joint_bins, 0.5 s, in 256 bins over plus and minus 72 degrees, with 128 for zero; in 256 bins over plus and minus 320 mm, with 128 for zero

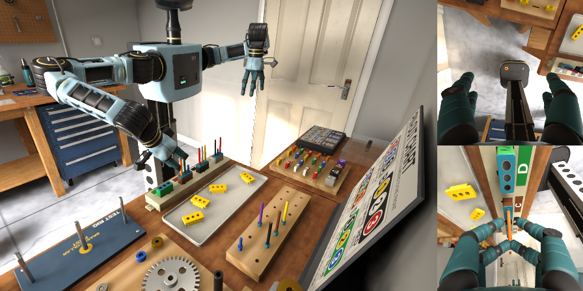R joints 81 105 -94 109 -55 73 7, 339 -381 115, 6 59 -81, -98 18 6, 18, tips 19 -17 131, 19 17 131, -19 5 122, -19 -5 122. L joints 102 31 -81 105 -75 102 -13, 406 71 261, 0 0 -100, 0 -100 0, 112, tips 19 66 131, 19 -66 131, -19 -66 131, -19 66 131. Torso joints 748. Base. Camera 738 -850 482, -42 78 -46, 88 48 2

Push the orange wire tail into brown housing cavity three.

130 122 142 121 121 122 167 48 128 127 128 128 128 128 128 137 134 128 119 133 128 129 128 129 128 128 128 255 128 128 128 128 128 128 128 128 128 128 128 128 128 128 128 128
